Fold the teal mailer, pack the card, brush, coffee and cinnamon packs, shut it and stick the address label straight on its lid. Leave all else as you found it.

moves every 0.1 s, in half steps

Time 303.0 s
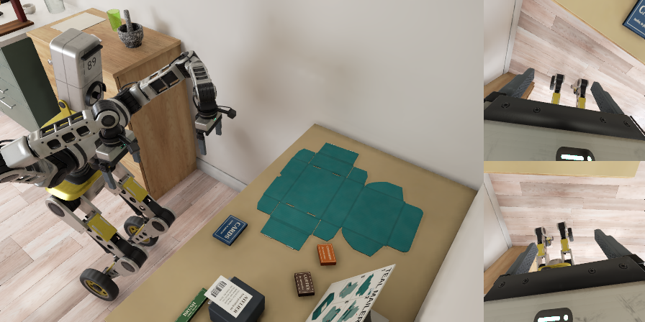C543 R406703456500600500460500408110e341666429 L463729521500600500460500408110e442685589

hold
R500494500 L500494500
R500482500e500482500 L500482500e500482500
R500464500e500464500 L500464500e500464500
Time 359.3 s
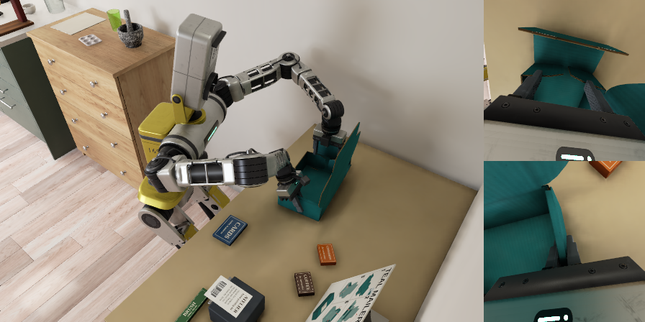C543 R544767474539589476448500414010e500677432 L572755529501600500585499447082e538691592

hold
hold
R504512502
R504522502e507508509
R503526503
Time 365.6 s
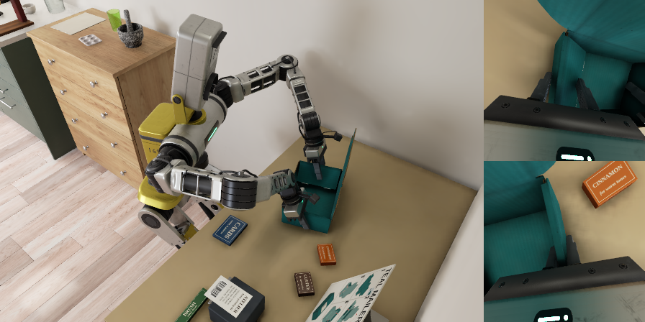C543 R547771458541590486467500406009e492681416 L566763512527592471462483409048e537696596

L505534509518490477500
L505530509514490478493
L504518510508494486500
L505506513507496494488
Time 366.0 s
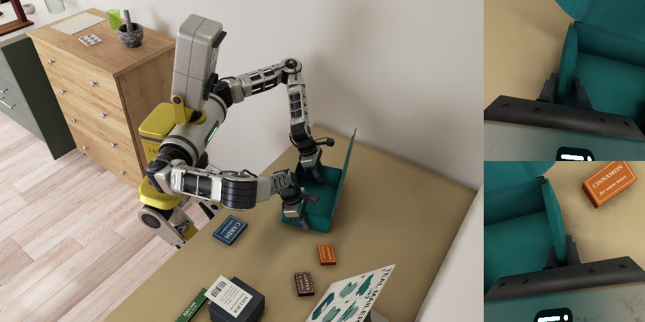C543 R547771458541590486467500406009e492681416 L567768513542589482466497406032e539697591

L505500513
L508498516505498498490
L508498516505498498490
L508500512507498499490
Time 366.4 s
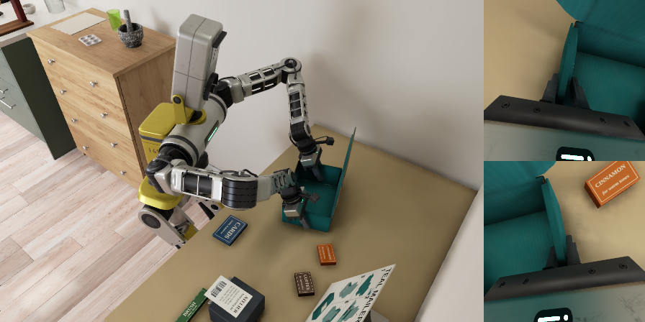C543 R548771459541590487468501405009e493681416 L567768514542589483467497406023e539697592

R499504493 L507502509507498499490
L505502509505498498490
L503502508505500498490
L504502506504500500500
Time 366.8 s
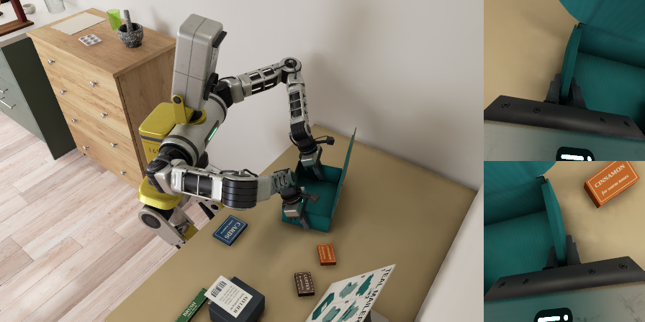C543 R548771459541590486467501405009e493681416 L567768515543589484467498405015e539696592

hold
hold
L503502503504500500495
hold
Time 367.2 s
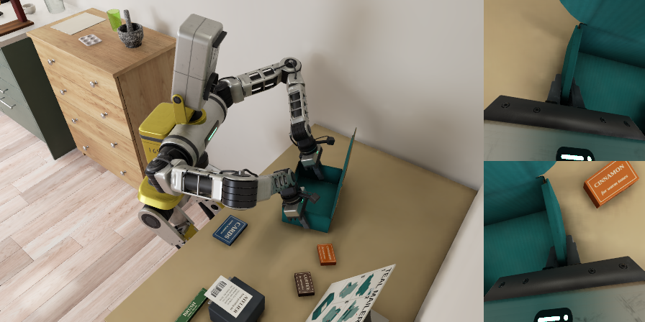C543 R548771459541590486467500406009e493681416 L568768515543589484467499406013e539696592

L501500503
hold
hold
L501500503
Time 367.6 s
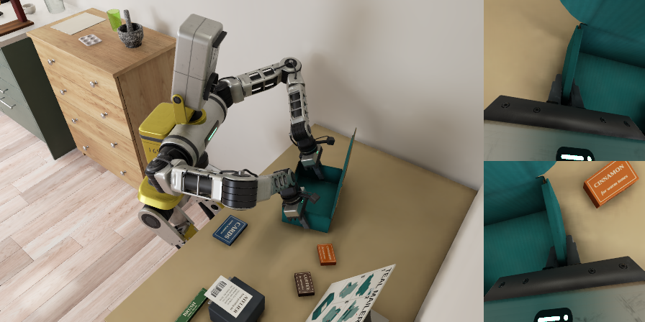C543 R548771459541590486467500406009e493681416 L568768515543589484467499406011e539696592

hold
hold
hold
L502512501
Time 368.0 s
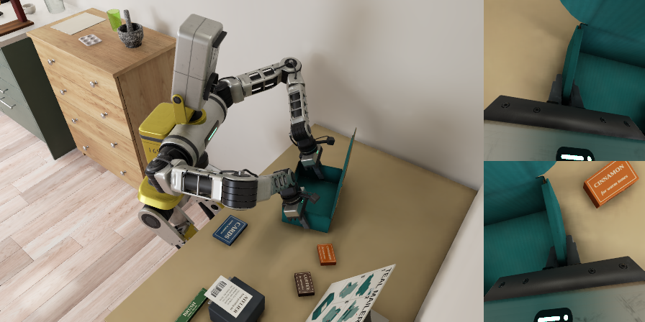C543 R548771459541590486467500406009e493681416 L568768515543589485467500406010e539696592

L500524500
L499532502
L499538502
L499538502
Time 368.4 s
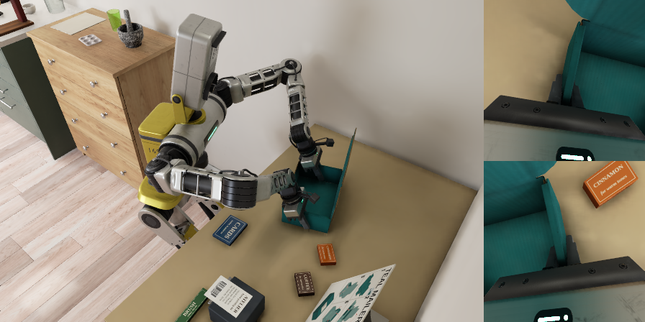C543 R547771459541590486467500406009e493681416 L568770515544589485467500406011e539698592

L499542502
L499542502
hold
hold
